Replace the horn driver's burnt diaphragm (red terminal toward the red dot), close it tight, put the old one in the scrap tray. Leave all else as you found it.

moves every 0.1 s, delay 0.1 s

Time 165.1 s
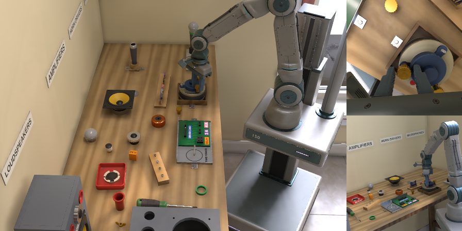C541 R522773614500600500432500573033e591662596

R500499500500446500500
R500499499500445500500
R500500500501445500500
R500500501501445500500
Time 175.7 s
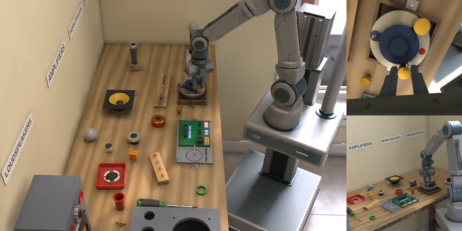C541 R522773614500600500596500528023e592662601

R500500499499555500500
R500500499499555500500
R499500500499555501500
R499500500499555501500
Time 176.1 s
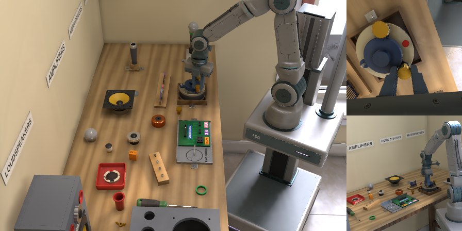C541 R523773614500600500588500452023e592662599

R499500500499555501500e500500501
R499500500500554500500
R499500500499554501500
R499500500499555501500
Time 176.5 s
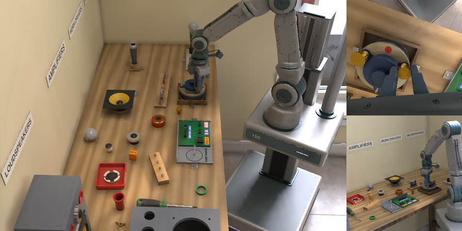C541 R523773614500600500527500404023e591662599

R499500500499555501500
R499500500499555500500
R499500500499555500500
R499500501499555501500
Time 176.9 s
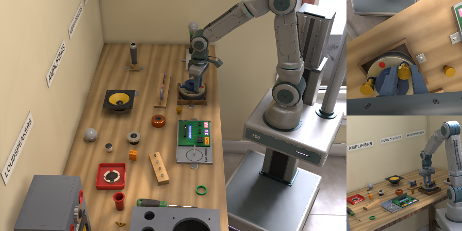C541 R523773614500600500450500413023e591662598

R499500501500555501500
R499500501500555501500
R499500501500555501500
R499500501500555501500
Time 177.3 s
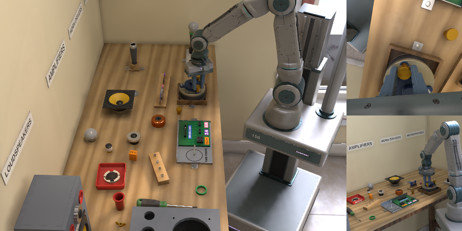C541 R523773614501600500403501475023e591662597

R499500501500555501500e502500501
R500500501500554501500
R500499501500553502500
R500500501500548501500
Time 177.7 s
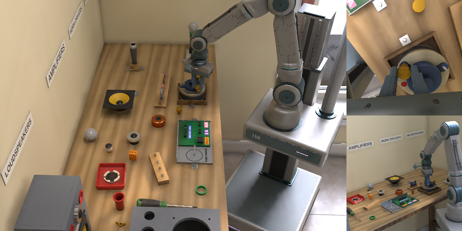C541 R522773614501600500414501552023e590662597

R500500501500540501500
R500500501500523501500
R500500501500509501500
hold
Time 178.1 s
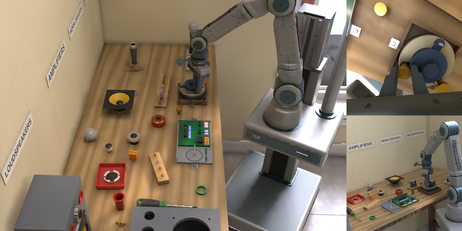C541 R522773614500600500455500589023e591662596

hold
R500500501500499500510
hold
hold
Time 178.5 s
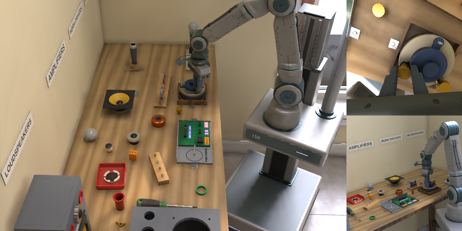C541 R522773614500600500456500590025e591662596

hold
R500499499500497500500
R500499499501485500500
R500500500501470500500
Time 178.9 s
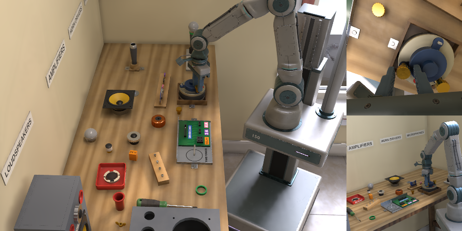C541 R522773614500600500455500589033e591662596

R501500500500457500500
R500500500500449500500
R500500500500446500500
R500500500501445500500
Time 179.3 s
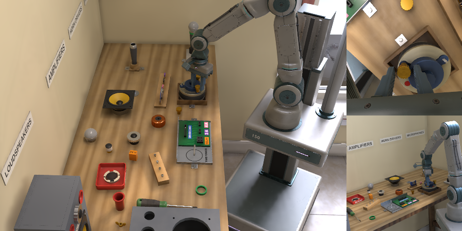C541 R522773614500600500414500551033e591662596

R500500500501445499500
R500500500501445499500
R500500500500445500500e501500505
R500500500500445500500
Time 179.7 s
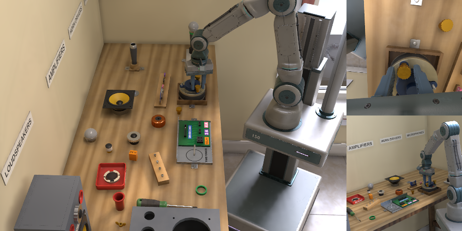C541 R522773614500600500403500474033e591662597

R500500500501446500500
R500500499501446500500
R500500500500445499500
R500499500500445499500
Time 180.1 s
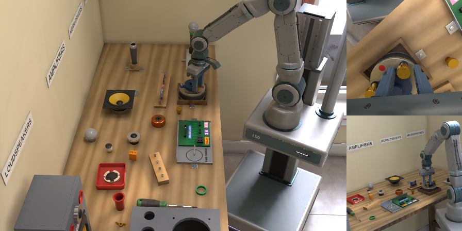C541 R522773614500600500451500413033e591662598

R500500500501445500500
R501500500501445500500
R500500500501445500500
R499500500500446500500
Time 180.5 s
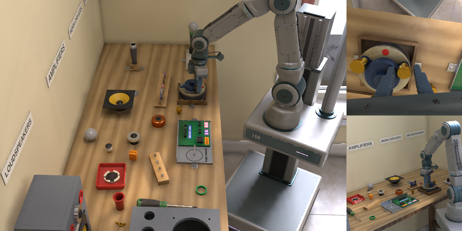C541 R523773614500600500528500404033e592662598

R500500500500446500500e501500506
R500500500501445499500
R500500501501445500500
R500500499500445500500
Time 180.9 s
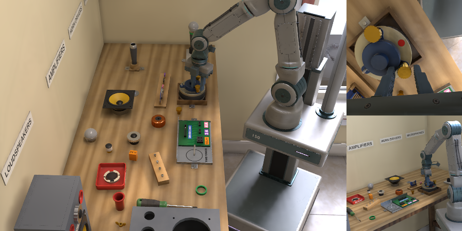C541 R522773614500600500588500453033e592662600

R501500500500445500500
R500500500501447500500
R500500500501452500500
R500500500501461500500
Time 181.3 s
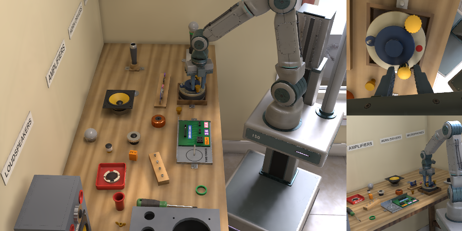C541 R522773614500600500595500530033e592662601

R500500500500477500500
hold
hold
hold
